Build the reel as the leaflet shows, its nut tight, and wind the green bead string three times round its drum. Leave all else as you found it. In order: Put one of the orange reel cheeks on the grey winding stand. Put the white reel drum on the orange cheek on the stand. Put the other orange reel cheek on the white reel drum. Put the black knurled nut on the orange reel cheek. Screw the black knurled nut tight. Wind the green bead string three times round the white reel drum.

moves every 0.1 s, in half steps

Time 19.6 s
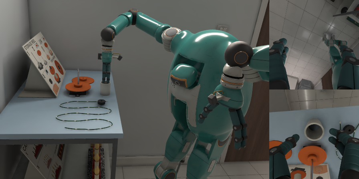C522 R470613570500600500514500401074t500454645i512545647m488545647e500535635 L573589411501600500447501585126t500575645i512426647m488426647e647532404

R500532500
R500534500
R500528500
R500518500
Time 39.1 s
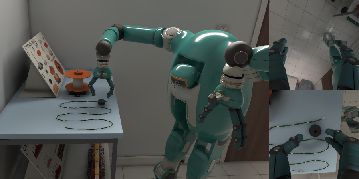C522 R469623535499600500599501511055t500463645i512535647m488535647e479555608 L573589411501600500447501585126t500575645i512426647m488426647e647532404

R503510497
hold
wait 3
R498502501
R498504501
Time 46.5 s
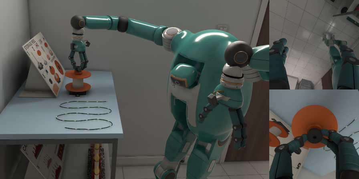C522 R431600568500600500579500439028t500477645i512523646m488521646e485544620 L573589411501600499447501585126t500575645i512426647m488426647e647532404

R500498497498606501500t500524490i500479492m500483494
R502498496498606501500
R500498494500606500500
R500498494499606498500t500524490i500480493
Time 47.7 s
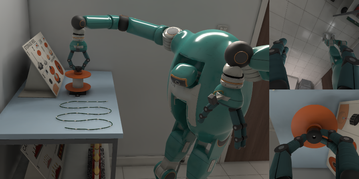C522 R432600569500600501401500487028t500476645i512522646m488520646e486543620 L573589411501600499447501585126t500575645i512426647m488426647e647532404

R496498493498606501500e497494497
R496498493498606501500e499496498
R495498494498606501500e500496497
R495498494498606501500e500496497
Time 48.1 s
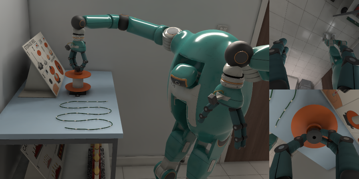C522 R432600569500600500421500561028t500476645i512522646m488521646e486542620 L573589411500600499447501585126t500575645i512426647m488426647e647532404

R495498494498606501500
R495498494498606501500
R493498495498606501500
R493498495500606503500t500519493i500486495m500488496
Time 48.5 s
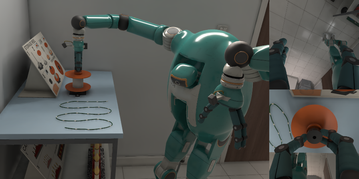C522 R432600568500600500487500599028t500476645i512522646m488521646e486542620 L573589411501600500447501585126t500575645i512426647m488426647e647532404

R495498497501606502500t500506498i500495499m500496499
R495498497500600500500t500499500i500501500m500501500
R495500497498566501500t500497500i500501500m500501500e500490497
R496500498498522501500t500496500i500502499m500501499
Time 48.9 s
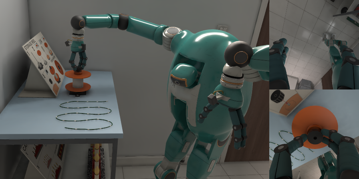C522 R431600568500600500544500590033t500475645i512525646m488525647e486541619 L573589411501600499447501585126t500575645i512426647m488426647e647532404

R499498498500464500500t500495500i500503499m500501499
R502502499500414500500i500504500m500503500
R500500500500392500500m500504500
R498500501500388500500
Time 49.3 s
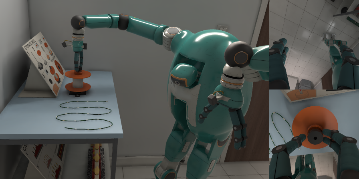C522 R431600568500600500484500599041t500471645i512528646m488529646e486541619 L573589411501600500447501585126t500575645i512426647m488426647e647532404

R500500500501388502500t500499500m500501500
R501500502501388502500
R501500502502388499500
R500500500502388499500e500498500
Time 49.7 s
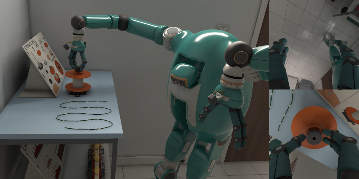C522 R432600568500600500416500555042t500470645i512529646m488529646e486543619 L573589411501600500447501585126t500575645i512426647m488426647e647532404

R500502500500388500500
R500500500500388500500
R500498500500388500500
R500500500500388500500
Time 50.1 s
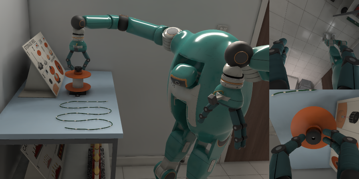C522 R432600568500600500401500485042t500470645i512529646m488529646e486543620 L573589411501600499447501585126t500575645i512426647m488426647e647532404

R500502500500388500500
R500500500500388500500e500496500
R500500500500388500500
R500500500500388500500
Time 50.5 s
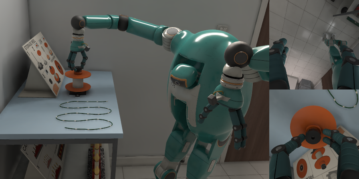C522 R432600568500600499453499412042t500470645i512529646m488529646e486543620 L573589411501600500447501585126t500575645i512426647m488426647e647532404

R501500502501388502500
R500500500501388502500
R500500500500388500500
R500500500502386499500
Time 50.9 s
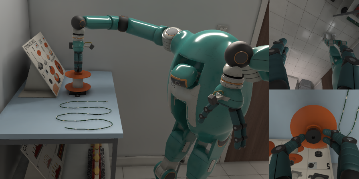C522 R432600568500600499524500403042t500470645i512529646m488529646e486544620 L573589411501600500447501585126t500575645i512426647m488426647e647532404

R500500500502388499500e502496499
R500502500500388500500
R498500501500388500500
R501502502501388502500
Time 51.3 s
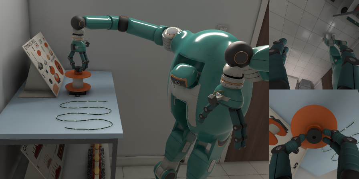C522 R432601568500600500592500462042t500470645i512529646m488529646e486544620 L573589411501600500447501585126t500575645i512426647m488426647e647532404

R500500500501388502500
R501500502500388500500t500503500i500496500m500496500
R500500500500388500500t500504500
R500500500500396500500i500496500m500496500e500496500
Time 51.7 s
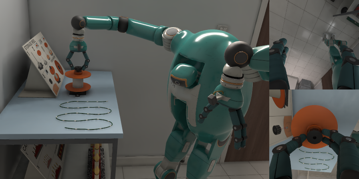C522 R432601568500600500591500542036t500473645i512526646m488526646e486545620 L573589411501600500447501585126t500575645i512426647m488426647e647532404

R500500500500434500500t500504500i500496500m500496500
R500500500500476500500t500504500i500496500m500496500
Rt500504500i500500501m500496500
R500500500t500506499i500495499m500496499
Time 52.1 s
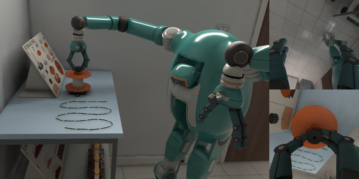C522 R432601568500600500581500559032t500475645i512524647m488523646e486544620 L573589411501600500447501585126t500575645i512426647m488426647e647532404

R500500500500508500500t500512496i500490497m500491497
R500500500500546500500t500514495i500488496m500490497
R500500500500586500500t500512496i500490497m500491498
R500500500500606500500t500513496i500489497m500490498
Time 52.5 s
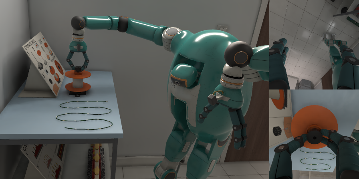C522 R432601568500600500598500521029t500477645i512523646m488522646e486545620 L573589411501600500447501585126t500575645i512426647m488426647e647532404

R500500500500612500500
R500500500500612500500e502492499
R502500499500612500500
R502500499500612500500t500515495i500488497m500489497
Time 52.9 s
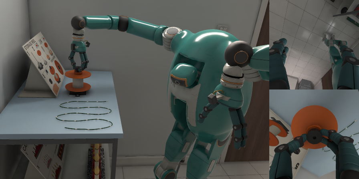C522 R432601568500600500581500441029t500476645i512522646m488522646e486544620 L573589411501600499447501585126t500575645i512426647m488426647e647532404

R502500499500612500500
R502500499498612501500
R500500497498610501500t500514496i500490497m500491497
R500500497499610498500t500513496i500491497m500492497
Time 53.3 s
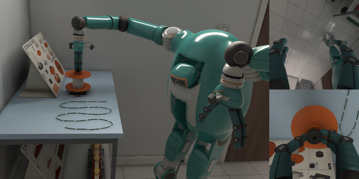C522 R432601569499600500522500403029t500476645i512522646m488521646e486544620 L573589411501600500447501585126t500575645i512426647m488426647e647532404

R500500497499612498500e499494498
R500500497500612500500t500512496m500493498
R500500497498612501500i500492498
R500500497498612501500
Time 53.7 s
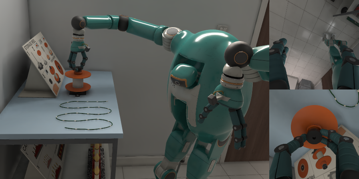C522 R432601569500600500435500424029t500476645i512522646m488521646e486543620 L573589411501600500447501585126t500575645i512426647m488426647e647532404

R500500497498612501500t500514496
R499500496497610500500
R497500497497610500500e500492497
R497500497500612500500
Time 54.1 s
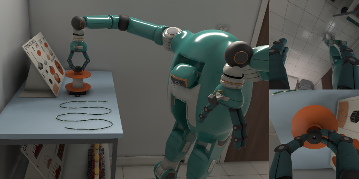C522 R432601569500600500400500496029t500476645i512522647m488522646e486543620 L573589411500600499447501585126t500575645i512426647m488426647e647532404

R497500497500612500500
R497500497498612501500t500512496
R497500497498612501500
R497500497500612500500
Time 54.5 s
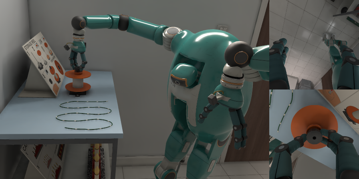C522 R432601568500600500430500571029t500476645i512522647m488522646e486542620 L573589411501600500447501585126t500575645i512426647m488426647e647532404

R496500498500612500500
R497500500498612501500e500492500
R497500500498612501500t500509497i500494498m500494498
R497500500500612500500t500503499i500498499m500498499
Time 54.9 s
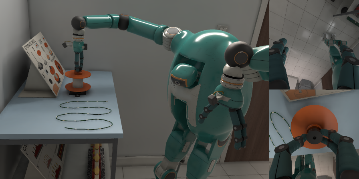C522 R432601568500600500494500600029t500476645i512523647m488522646e486542620 L573589411501600500447501585126t500575645i512426647m488426647e647532404

R497500500500604500500t500499500i500501500m500501500
R497500500500570500500t500498500i500502500m500502500
R500500500500524500500t500497500i500503500m500503500
R500500500500462500500t500496500i500504500m500503500
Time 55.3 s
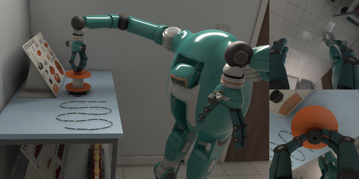C522 R432601568500600500540500591035t500473645i512526647m488526646e486542620 L573589411501600500447501585126t500575645i512426647m488426647e647532404

R500500500500414500500t500496500i500504500m500504500
R500502500501392502500e500498500
R500502500501388502500
R500500500500388500500
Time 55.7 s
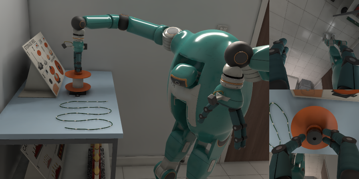C522 R432601568499600500464500593042t500470645i512529647m488529647e486542620 L573589411501600500447501585126t500575645i512426647m488426647e647532404

R500500500500388500500
R500500500500388500500
R500500500502388499500
R500500500502388499500e502494499
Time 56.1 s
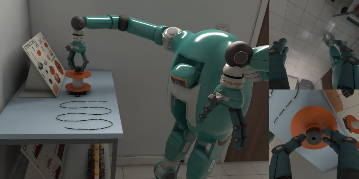C522 R432601568500600500407500536042t500470645i512529647m488529647e486543620 L573589411501600500447501585126t500575645i512426647m488426647e647532404

R500500500500388500500
R500498500500388500500
R501502502500388500500
R500502500500388500500
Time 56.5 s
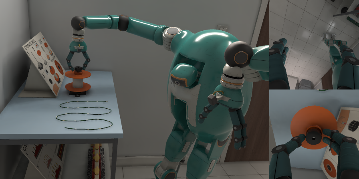C522 R432601568500600500411500455042t500470645i512529647m488529647e486543620 L573589411501600500447501585126t500575645i512426647m488426647e647532404

R500500500501388502500
R500500500500388500500
R500500500500388500500
R500502500500388500500e500498500
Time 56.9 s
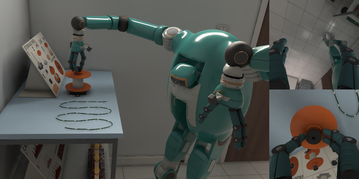C522 R432601568500600500473500404042t500470645i512529647m488529647e486544620 L573589411501600500447501585126t500575645i512426647m488426647e647532404

R500500500500388500500
R500498500500388500500
R500500500501388502500
R500502500501388502500
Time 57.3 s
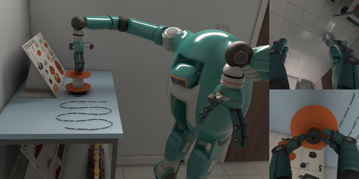C522 R432601568500600500553500415042t500470645i512529647m488529647e486544620 L573589411501600500447501585126t500575645i512426647m488426647e647532404

R500500500500388500500
R500500500500388500500e499496498
R500500500500388500500
R500500500501388502500
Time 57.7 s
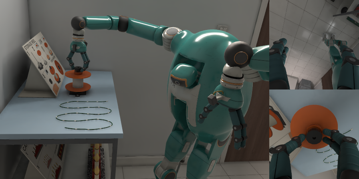C522 R432601568500600499598500482042t500470645i512529647m488529647e486544620 L573589411501600500447501585126t500575645i512426647m488426647e647532404

R500500500501388502500t500504500i500495500m500496500
R500500500500386500500t500505500m500495500
R500500500502394499500i500495500m500495500
R500500500500434500500t500505500i500495500m500495500
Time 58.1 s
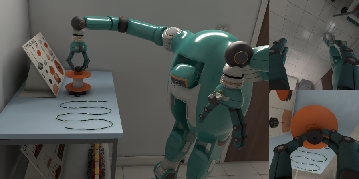C522 R432601568500600500583500556034t500474645i512525647m488524647e486545620 L573589411501600500447501585126t500575645i512426647m488426647e647532404

R500502500500476500500t500504499i500496499m500497499
Rt500513496i500489497m500491497
R500500500t500518493i500485495m500487496
R500500500500508500500t500516494i500487496m500489497
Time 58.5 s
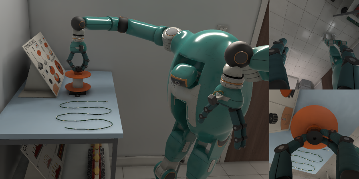C522 R432601568500600500580500560029t500476645i512523646m488522646e486545620 L573589411501600500447501585126t500575645i512426647m488426647e647532404

R500500500500546500500t500516495i500486496m500488497e500494500
R500500500500588500500i500487496
R500500500500608500500
R500500500500612500500m500489497
